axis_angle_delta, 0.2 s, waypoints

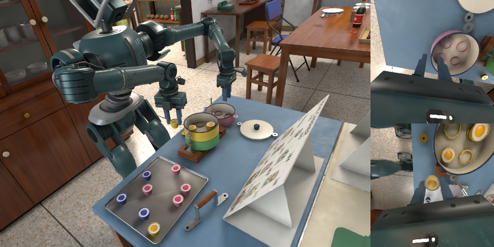R 359 -42 153, 0 0 -100, 94 35 0, 35. L 391 316 90, 0 -1 -100, 1 -100 1, 27. Base. Camera 899 -582 667, -55 61 -57, 79 61 -11

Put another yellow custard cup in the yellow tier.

right position: 1.3 5.6 0.4; rotation: 0.06 0.02 1.00 3.3; gripper: 3.0
left position: 0.0 0.0 0.0; rotation: -0.95 -0.30 -0.06 0.1
